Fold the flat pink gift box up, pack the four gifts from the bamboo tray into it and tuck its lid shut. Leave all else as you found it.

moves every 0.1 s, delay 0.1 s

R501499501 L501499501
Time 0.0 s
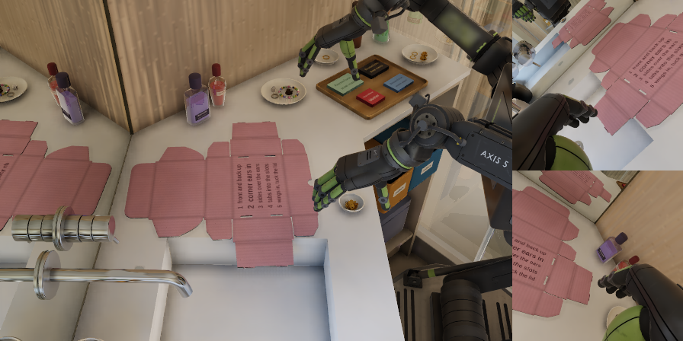C543 R544662513500600501402500518096t515488623i521606624m504606625r487607622l472604602e599640574 L546673424501600500598499482096t515512623i521394624m504394625r487393622l472396602e619619361

R501498501 L501497501
R501494501e500495500 L501493501e500495500
R501488500e500489500 L501488500e500489500
R501483500e500483500 L501484500e500483500
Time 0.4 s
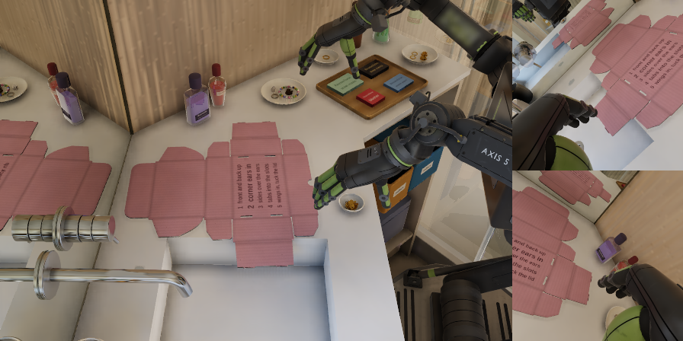C543 R544659513500600501402500518096t515488623i521606624m504606625r487607622l472604602e599637574 L546670424501600500598499482096t515512623i521394624m504394625r487393622l472396602e619616361

R501479500e500480500 L501480500e500480500
R501475501e500478499 L501475501e500478500
R501473501e500477499 L501472501e501478501
R501476501e500478499 L501475501e500479501
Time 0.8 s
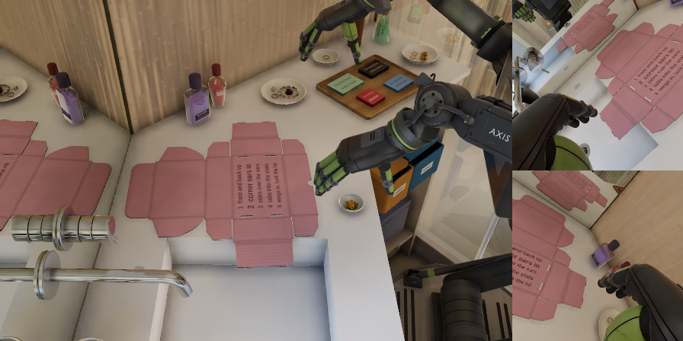C543 R544649513500600501402500518096t515488623i521606624m504606625r487607622l472604602e599627573 L546660424501600500598499482096t515512623i521394624m504394625r487393622l472396602e620607361

R501479501e500480500 L501478501e500480500
R501481501e500481501 L501481500e500481500
R501480501e500480500 L501480500e500480500
R501479501e500479500 L501478501e500480500
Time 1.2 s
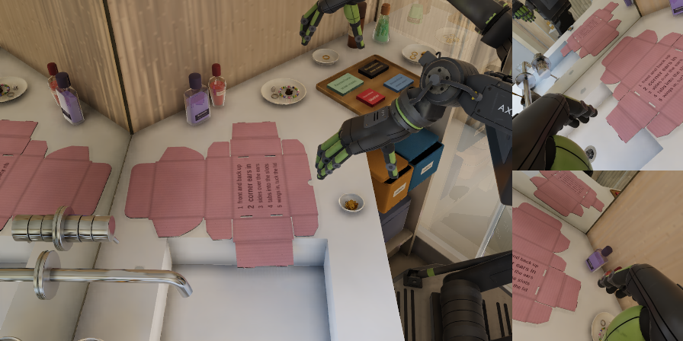C543 R544640513500600501402500518096t515488623i521606624m504606625r487607622l472604602e599619573 L546651424501600500598499482096t515512623i521394624m504394625r487393622l472396602e620598361

R501479500e500480500 L501479501e499480500
R502479500e500480500 L501480501e500480500
R502480501e500481500 L501480501e500480500
R501480501e500481500 L502479500e500480500
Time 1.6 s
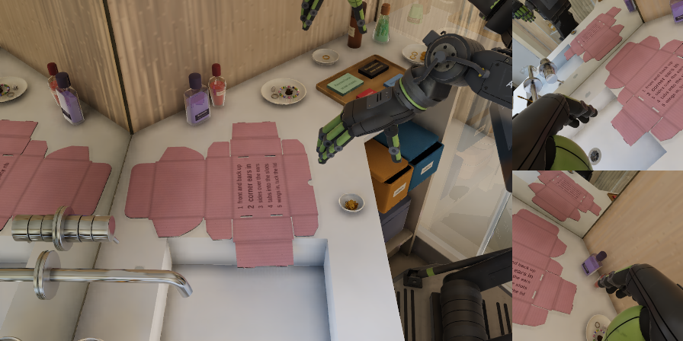C543 R544631513500600501402500518096t515488623i521606624m504606625r487607622l472604602e599610573 L546642424501600500598499482096t515512623i521394624m504394625r487393622l472396602e619589361

R501479501e500480500 L502478500e500480500
R502479500e500480500 L502479501e500480500
R502480500e500480500 L501480501e499480500
R501479501e500480500 L501479501e499480500
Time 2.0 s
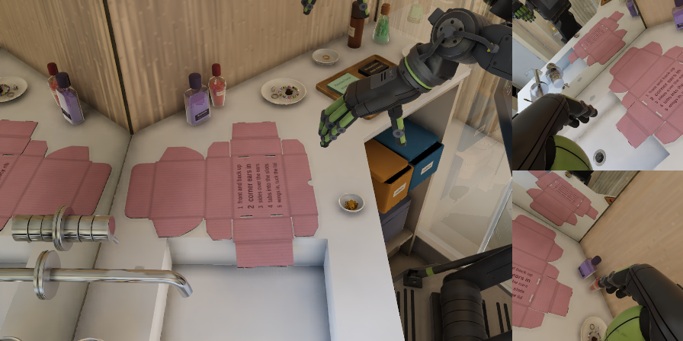C543 R544622513500600501402500518096t515488623i521606624m504606625r487607622l472604602e599601573 L546633424501600500598499482096t515512623i521394624m504394625r487393622l472396602e620580361

R501478501e500480500 L501478500e500480500
R502479501e500481500 L502479500e500480500
R502481501e500481501 L502480501e500480500
R501483501e500482501 L501483501e499480500
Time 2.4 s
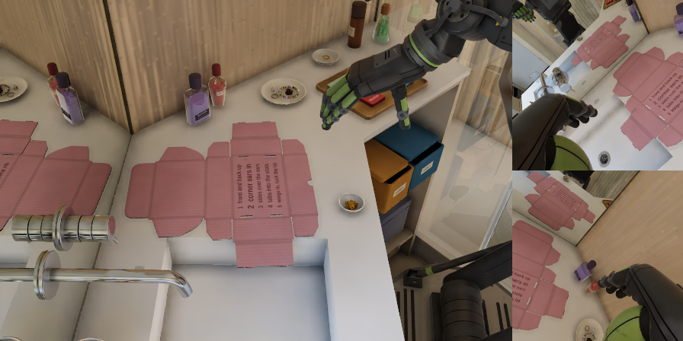C543 R544613513500600501402500518096t515488623i521606624m504606625r487607622l472604602e599592573 L546624424501600500598499482096t515512623i521394624m504394625r487393622l472396602e620572361

R501487501e500485501 L501487501e498482500
R502493501e500492501 L502493501e498490500
L502497501
R502498500
